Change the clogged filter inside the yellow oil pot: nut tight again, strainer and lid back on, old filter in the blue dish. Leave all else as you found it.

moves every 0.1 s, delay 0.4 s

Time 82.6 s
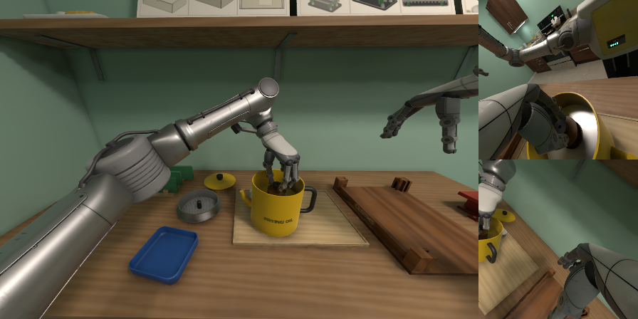C524 R610530350500600500475500597104t509490633i525612635m507613635r489613631e649545277 L531566354500600501430499571023t515472634i526434636m506434636r489456571e453535319 E486524

L499498499500450499500t501485496m500506497r500500497e450483494
L499499499501446498500t502483495i498508497r500500497
L499498499501446498500t502483495m500507497r500499497
L500498499500447498500t502483495i498509497r500499497
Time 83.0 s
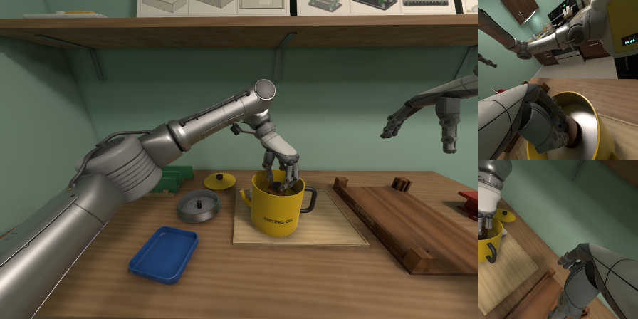C524 R610531350500600500475500597104t509490633i525612635m507613635r489613631e650545277 L531566355499600501413499549020t515470635i526434636m507434636r489456568e441534319 E486524

L500498499501448499500t501484495r500499497e498454480
L499498498501448499500t501483496
L499498498501446499500t501483496r500499498
L499498499501445499500t501484496e537468486
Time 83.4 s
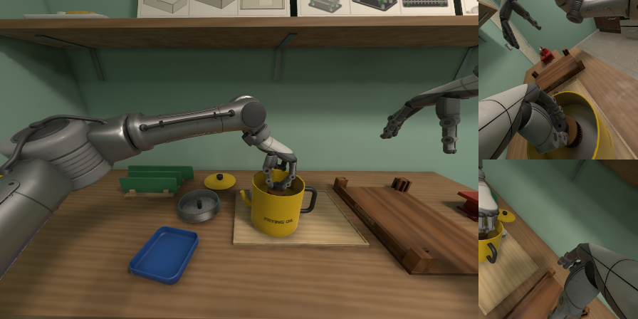C524 R611531350500600500475500597104t509490633i525612635m507613635r489613631e650545277 L531566355499600500402499481020t515469634i526434636m507434635r489456564e428524315 E486524

L499498499501445500500t501484495
L499498499501445501500t501484495
L499499499501448501500t501489497i499506498m500505498e558484487
L499498499501458501500t500496500i500502500m500501500
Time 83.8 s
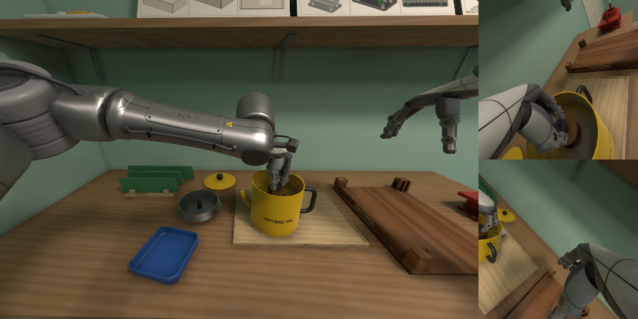C524 R611531350500600500475500597104t509490633i525612635m507613635r489613631e650545277 L531566355500600499453499412020t515469635i526434636m507433635r489454561e435503305 E486524

L499498498501470501500t500500501i500499500m500499500
L499499498501484501500t500500499
L499499499501494501500t500500499i500499500m500499500
L499498499500499501500t500500499i500499500m500499500
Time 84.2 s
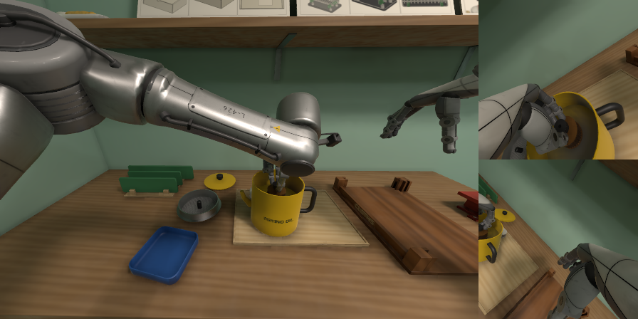C524 R610531350500600500475500597104t509490633i525612635m507613635r489613631e649545277 L530566355501600500528499404020t515470634i526434636m507433635r489454560e455496301 E486524

L499498498500503501500t500502500i500496500m500497500
L499499498500513501500t499505500i500492500m500493500r500501504
L499499499500525500500t499504500r500501506
L499499499500538500500t500501500i499497500r500501506e462507510
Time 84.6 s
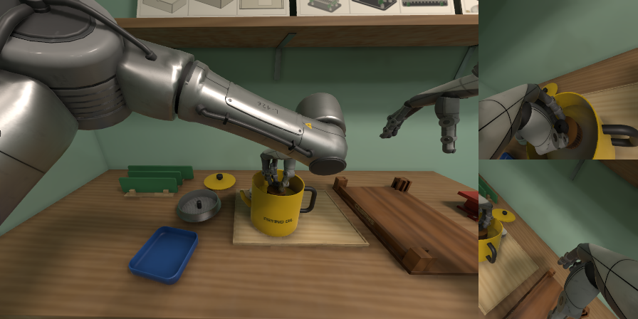C524 R610530350500600500475500597104t509490633i525612635m507613635r489613631e649545277 L530566355501600501547500412024t515472634i526432636m507432636r489454560e459495300 E486524

L499499499500549500500t500498500r500501506
L500500499500554499500r500501505e450521514
L500500499499554499500
L500499498499554499500
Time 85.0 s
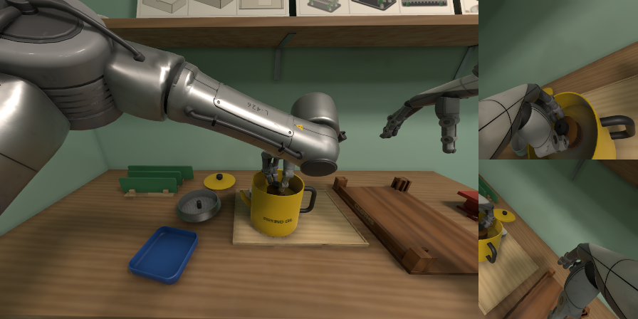C524 R610531350500600500475500597104t509490633i525612635m507613635r489613631e649545277 L530565355499600500522500402035t514476634i526425636m507425636r489455565e449497302 E486524

L500498498500555499500
L499498499500553499500
L499499499499552499500
L500500499499553499500
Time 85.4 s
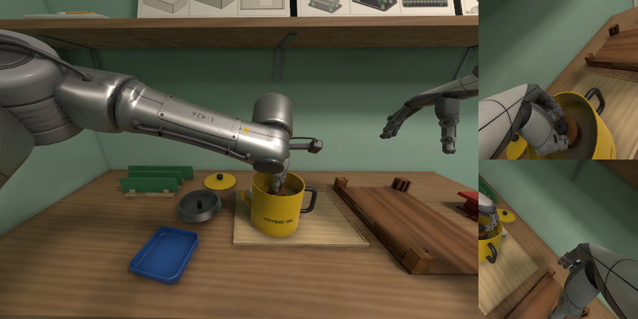C524 R611531350500600500475500597104t509490633i525612635m507613635r489613631e650545277 L531566355498600500446499416033t515474634i525425636m507425636r489456571e430507307 E486524

L500499499499554499500t500498500i500503500m500503500
L499499498499555500500t501494500i500506500m500506500
L499499496499554501500i500506500m500506500e556520508
L500500496499544501500t501495500i500507500m500506500e555508502
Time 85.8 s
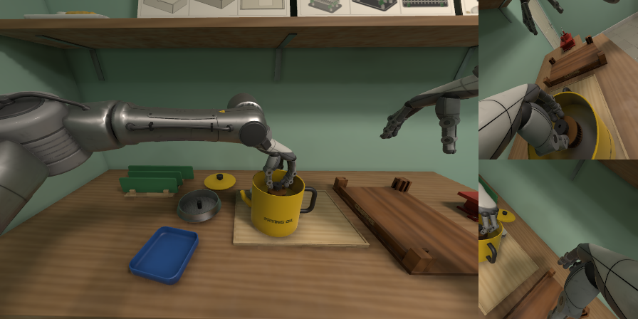C524 R611531350500600500475500597104t509490633i525612635m507613635r489613631e650545277 L531566355499600501402499479033t515474634i525425636m507425636r489456571e428524315 E486524

L500500496499531501500t500501500i500502500m500506500e545502499
L500499497499517501500t500498499i500503499m500501499e529500497
Lt501491498i500504498m500502498
Lt502485497i499506498m500504498r500500497
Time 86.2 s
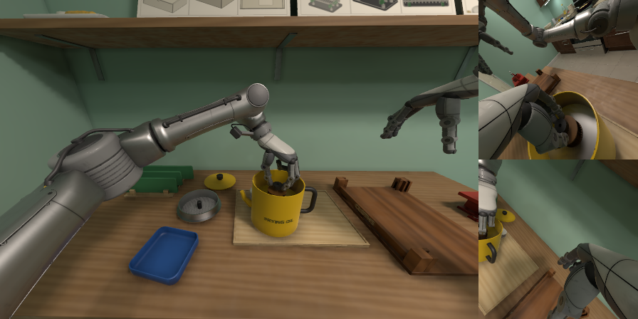C524 R611531350500600500475500597104t509490633i525612635m507613635r489613631e650545277 L531566355500600502416499555023t515470635i525430636m507431636r489456571e447534319 E486524

L499499498500499500500t502484496i499506498m500505498
L499499498500489500500t501485496r500500497
L500499498500477500500t502484496i499507498m499506498r500500497
L500499498500463500500t502484496r500500497e459494499
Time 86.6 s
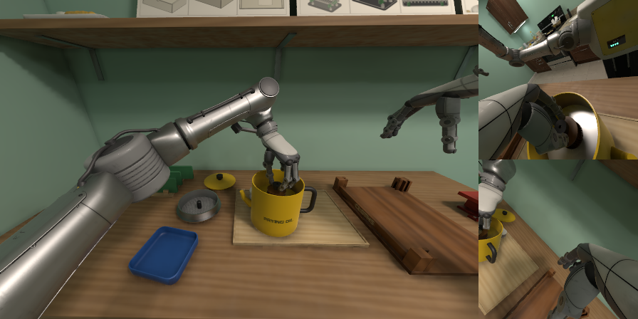C524 R610531350500600500475500597104t509490633i525612635m507613635r489613631e649545277 L531566354500600501429500571022t515471635i526433635m507433635r489456571e452534319 E486524

L500499499500451499500t502484496r500500497
L499498499501446499500t502484495r500499497e453473488
L499499499501446498500t501484496r500499497
L500499499501447498500t501484496i499508498r500499497
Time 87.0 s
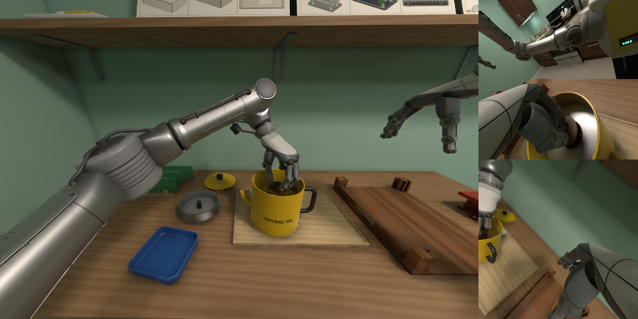C524 R610531350500600500475500597104t509490633i525612635m507613635r489613631e650545277 L531566354499600501415499552020t515469635i526434635m507433635r489456566e442533319 E486524

L500498499501448498500t501484496e497450477
L499499499501448499500t501484496r500499499
L499499499501448499500t501484496i498507498
L499499499501447499500t501484495r499499499
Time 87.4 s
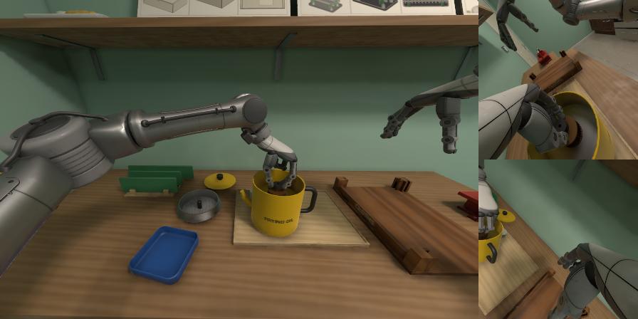C524 R611530350500600500475500597104t509490633i525612635m507613635r489613631e650545277 L531566355499600500403499476020t515469634i526433635m506433635r489455562e427518312 E486524

L499499499501446500500t501484495e544473486
L499499499501445500500t501484495
L499499499501446501500t501487497i499507498m500505498e558483486
L498499499501454501500t500494499i499503499m500502499
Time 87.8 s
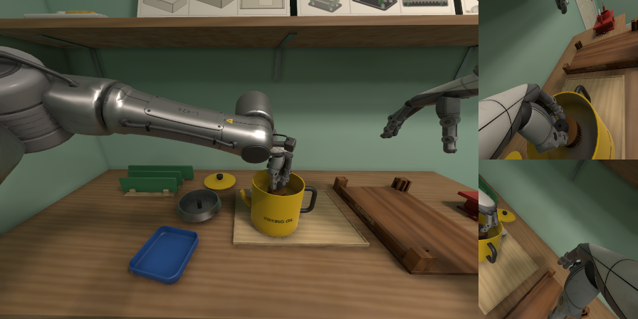C524 R611530350500600500475500597104t509490633i525612635m507613635r489613631e650545277 L531565355500600499448499415020t515469635i526433636m506433635r489454561e434500304 E486524

L499499499501466501500t500499500i500499500m500499500
L498499499501480501500t500500499
Lt500500499i500499500m500499500
Lt500500499i500499500m500499500
